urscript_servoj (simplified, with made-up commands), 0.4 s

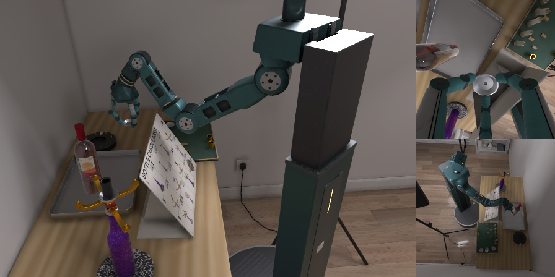R joints -28 50 97 14 -108 167, 532 264 277, 0 -1 -100, -66 -75 0, 45, tips 0 -31 152, 26 15 152, -28 16 152. Torso joints 609. Base. Camera -511 856 901, 61 -59 -52, -70 -71 -2
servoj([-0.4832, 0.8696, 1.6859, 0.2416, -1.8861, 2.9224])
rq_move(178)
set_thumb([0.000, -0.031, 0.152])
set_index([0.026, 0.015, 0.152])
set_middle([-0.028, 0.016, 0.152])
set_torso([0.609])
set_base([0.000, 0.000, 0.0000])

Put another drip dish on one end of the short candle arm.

servoj([-0.7133, 0.9301, 1.6895, 0.2381, -1.9433, 2.9373])
rq_move(203)
set_thumb([0.000, -0.025, 0.150])
set_index([0.018, 0.011, 0.149])
set_middle([-0.019, 0.011, 0.150])
